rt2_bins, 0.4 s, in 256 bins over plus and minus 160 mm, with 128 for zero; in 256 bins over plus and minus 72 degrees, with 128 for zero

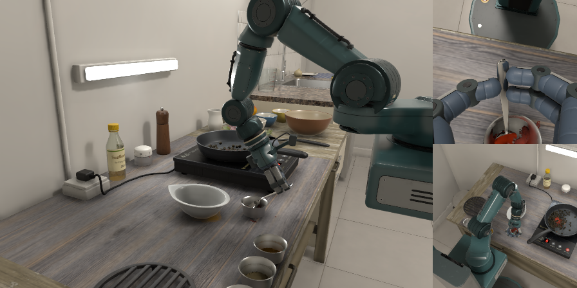R 334 -14 75, -55 -8 -83, -22 97 5, 3, tips 0 -10 108, 10 8 109, -10 7 110. Camera 158 744 426, 42 -86 -30, -90 -44 1

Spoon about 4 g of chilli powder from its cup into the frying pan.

0 130 122 128 128 128 138 255 128 128 128 128 127 127 128 128 128
